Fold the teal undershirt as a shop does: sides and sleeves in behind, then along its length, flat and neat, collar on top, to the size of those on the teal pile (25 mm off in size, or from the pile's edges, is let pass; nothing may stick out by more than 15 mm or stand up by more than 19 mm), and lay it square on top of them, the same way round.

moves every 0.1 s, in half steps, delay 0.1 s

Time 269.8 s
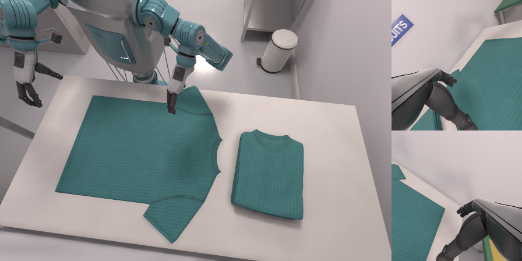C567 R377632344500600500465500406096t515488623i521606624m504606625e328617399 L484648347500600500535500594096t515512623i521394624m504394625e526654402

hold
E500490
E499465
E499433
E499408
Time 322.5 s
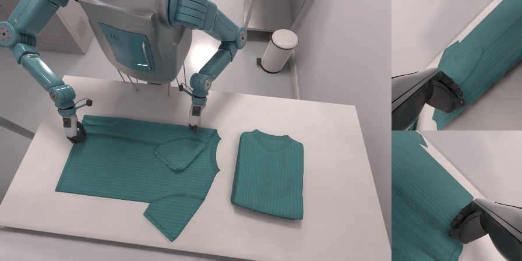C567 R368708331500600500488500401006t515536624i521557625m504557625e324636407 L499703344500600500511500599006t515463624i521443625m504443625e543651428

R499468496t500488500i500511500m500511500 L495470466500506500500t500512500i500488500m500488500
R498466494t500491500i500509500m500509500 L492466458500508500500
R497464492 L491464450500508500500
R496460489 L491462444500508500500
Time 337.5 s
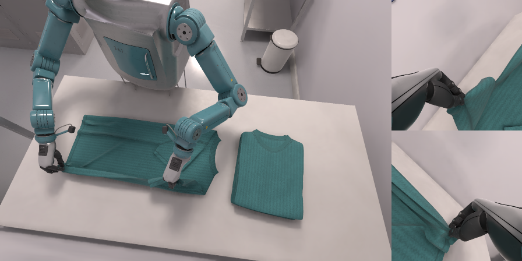C567 R358700292498597478489478403000t514538625i522550626m505549627e339658396 L480677277494599484534517592000t514460625i522450626m504450625e538659357

Re518468504 L500500500e496474518
Re516470503 Le495476516
R500500500e514474504 L500498500e496478512
R500498500e511480502 Le497482510
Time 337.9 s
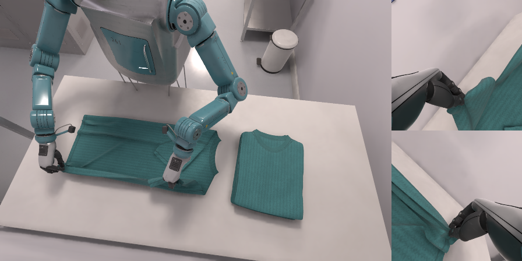C567 R358700292498597478489478403000t514538625i522550626m505549627e343652397 L480677277494599484534517592000t514460625i522450626m504450625e537654360

Re507484502 Le498488507
L499498498
hold
R500498500
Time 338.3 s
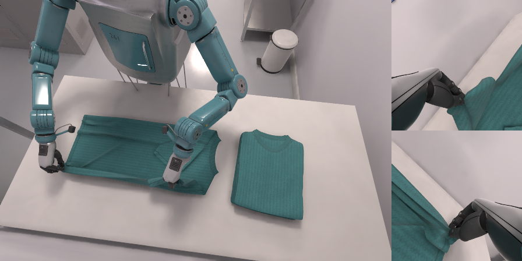C567 R358700292498597478489478403000t514538625i522550626m505549627e344650397 L480677277494599484534517592000t514460625i522450626m504450625e536652361

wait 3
L500500500
hold
L501498502
R499492503498500501500 L501490504498498501500
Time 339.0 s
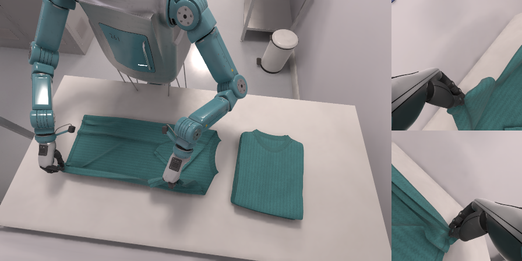C567 R358699292498597478489477403000t514538625i522550626m505549627e343650397 L480677277494599484534517592000t514460625i522450626m504450625e536652360

R499484504 L501480508496498501500
R500480506498500501500 L501470515496496501500
R501478508496500501500 L503468520496496501500
R499480511494500500500 L505472526494494502500
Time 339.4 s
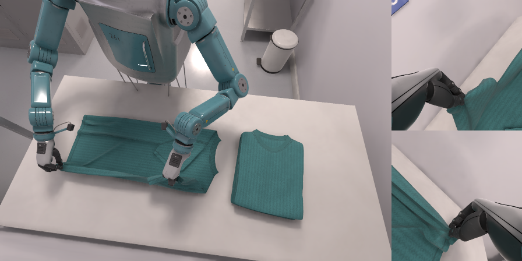C567 R358695294497597476489475404000t514538625i522550626m505549627e342650399 L480671280493598481532520593000t514460625i522450626m504450625e538652362

R501482515494500500500 L504478530494494502500
R501488516494500500500 L503490535494494502500
R502496518494500502500 L503500535494494502500
R501502521494500502500 L501506535494494502500
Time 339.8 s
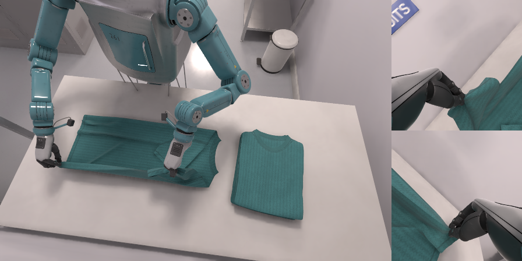C567 R358693297496596471489471405000t514538625i522550626m505549627e339651403 L481669287493597476527525593000t514460625i522450625m504450625e541653368

R501504521494500500500 L501508535496494501500
R501506516 L502510531496496501500
R502506512497500499500 L502510525
R500502506498500501500 L500508513
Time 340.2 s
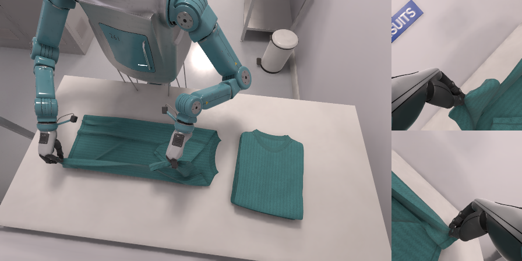C567 R358694300497595468489468406000t514538625i522550626m505549627e339654408 L482671293492596473524528593000t514459625i522450625m504450625e543655374

hold
L500500500
hold
hold
L500500500
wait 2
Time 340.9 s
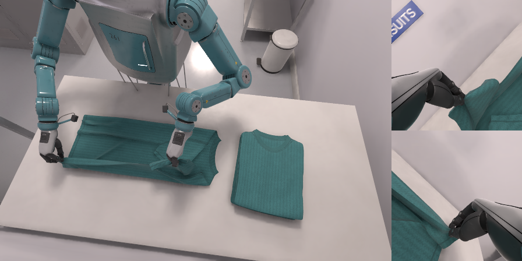C567 R358694301496595468489467406000t514538625i522550626m505549627e339654408 L482671294493596473525528593000t514459625i522450625m504450625e543655375

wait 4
R501500502
L499504504498498501500
R500502506498500501500 L501508515498496501500
R499504511 L500514523498496501500
R501506515496500499500 L498520530497496499500
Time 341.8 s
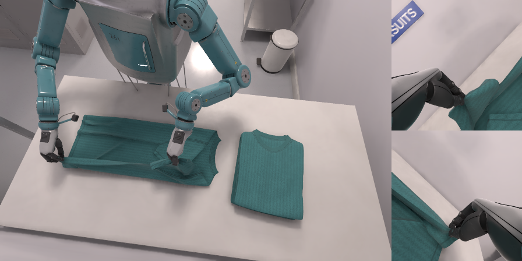C567 R358694302496594467489467406000t514538625i522550626m505549627e338654410 L482673296493596472523529593000t514459625i522450625m504450625e543656378

R501506515496500499500 L498528537498494501500
R499510517494500502500 L500532542498494501500
R499510517494500502500 L498536543496494501500
R502512518494500500500 L498540543496492501500t506468485
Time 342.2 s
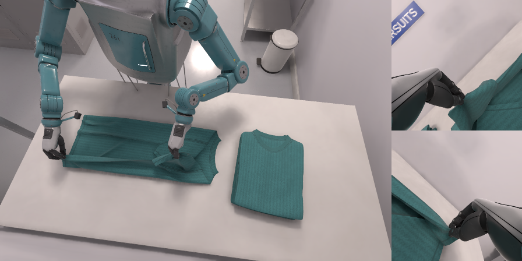C567 R359696305495593463490463408000t514538625i522550626m505549627e338657414 L482679305494595470519531593000t513458625i522451625m504449626e542660389

R501514516 L499542540496492501500
R501516516496500499500 L500542538496492499500
R503514514496500501500 L499542534497494499500
R502514512496500501500 L500540530498494501500
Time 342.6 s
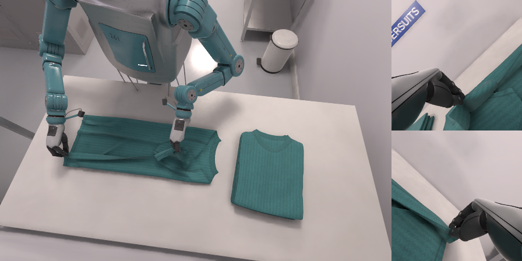C567 R359699309495592460490460409000t514538625i522550626m505549627e339659419 L482688313495594467513533593000t512457625i522452625m504449626e539663402

R501512508496500501500 L500534523498496501500
R501512508496500499500 L500528519498496501500
R501508504 L500520513
hold
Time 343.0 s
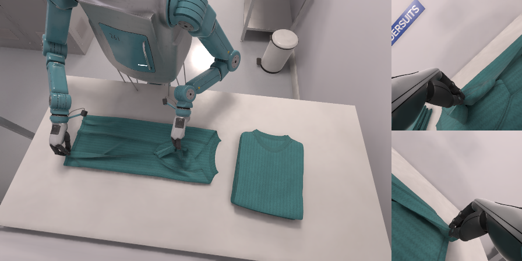C567 R359701310495591458490458410000t514538625i522550626m505549627e340661421 L482694317496594466511534593000t512457625i522452625m504449626e536664409

hold
hold
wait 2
R499502503 L502506506
R499506504 L503512509500498500500
